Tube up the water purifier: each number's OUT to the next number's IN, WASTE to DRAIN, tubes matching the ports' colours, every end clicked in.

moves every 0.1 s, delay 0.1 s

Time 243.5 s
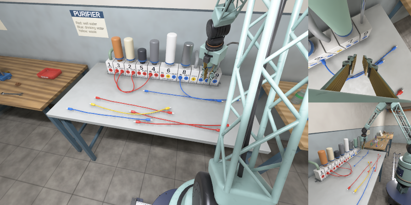C545 R598633438519597517560502420027e563465346 E476545

R555501475499525498500
R555501476499524498500
R554501475498524498500
R553504476498524498500
R550508477499523498500
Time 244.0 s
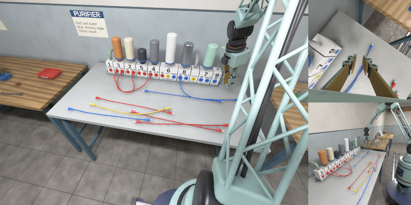C545 R627634425524597505519501402027e576466344 E476545

R544516481499520498500
R536523484499516498500
R521525491499509498500
R507519496
R501511500
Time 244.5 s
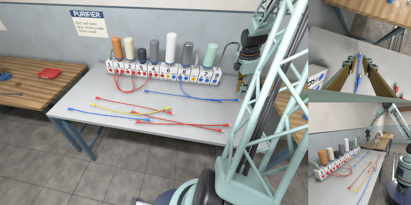C545 R642643418525597499496500400027e587472349 E476545

hold
hold
hold
R500511499
R499522499
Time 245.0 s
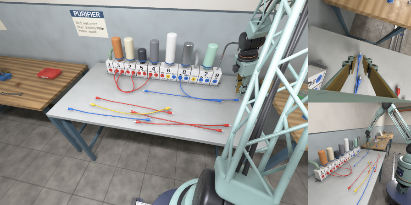C545 R642646418526597499496500400027e587474351 E476545

R499528500
R499525499
R500520499
R500514500
R500506500
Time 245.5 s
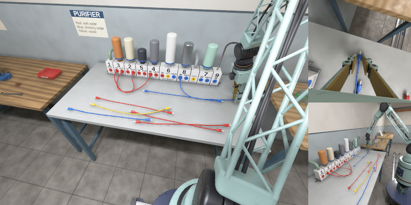C545 R642658417526597499496500400027e590480358 E476545

hold
R500501500500500500473
hold
hold
hold
